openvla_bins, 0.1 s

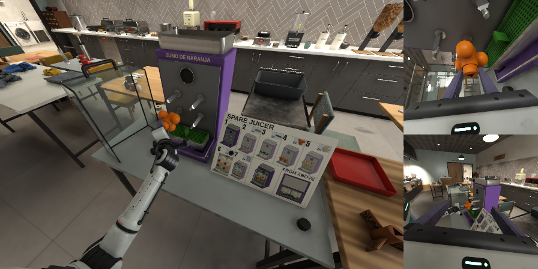R 328 -8 171, -70 -39 59, 71 -36 61, 128. L -187 -37 678, -28 -47 83, 32 77 55, 47. Base. Head 9 43. Camera 612, 0 -74 -68

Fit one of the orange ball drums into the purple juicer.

128 128 128 128 128 128 255 133 121 135 128 128 128 68 128 128 128 128 128
